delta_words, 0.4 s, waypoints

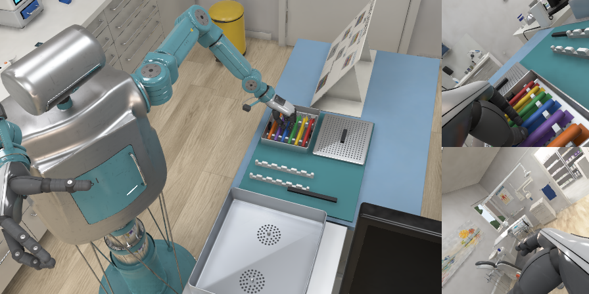R -271 527 344, 95 10 -30, -31 11 -94, 96, tips 15 -12 123, 21 106 124, 4 106 125. L 133 1197 1132, 14 99 -5, -92 15 35, 0, tips 15 -36 124, 16 -55 125, 6 -44 67. Base. Camera 1233, -7 75 66, 100 9 0

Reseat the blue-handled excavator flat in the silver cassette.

R right 1 tipaway 0 L right 2 up 1 tipaway 4 tipleft 11 open 1t500494499i501507498 B500500500
